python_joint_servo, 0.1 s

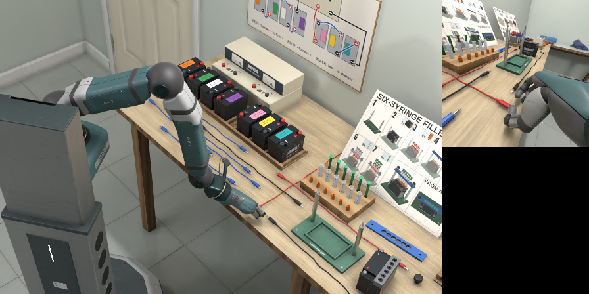R joints 86 58 113 -40 45, 136 -577 796, 45 -29 -85, -50 -86 3, 11, tips 18 28 107, 18 65 107, 6 43 74. Torso joints 677. Base. Camera -1095 -720 2226, 71 15 -68, 22 -98 2
arm.servo_j([1.498, 1.014, 1.965, -0.703, 0.785])
arm.gripper.move(0.011)
arm.move_thumb(0.018, 0.028, 0.107)
arm.move_index(0.018, 0.065, 0.107)
arm.move_middle(0.006, 0.043, 0.074)
torso.move(0.677)
base.move(0.000, 0.000, 0.000)

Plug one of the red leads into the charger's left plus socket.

arm.servo_j([1.484, 1.036, 1.928, -0.687, 0.782])
arm.gripper.move(0.010)
arm.move_thumb(0.018, 0.030, 0.107)
arm.move_index(0.018, 0.064, 0.107)
arm.move_middle(0.006, 0.043, 0.075)
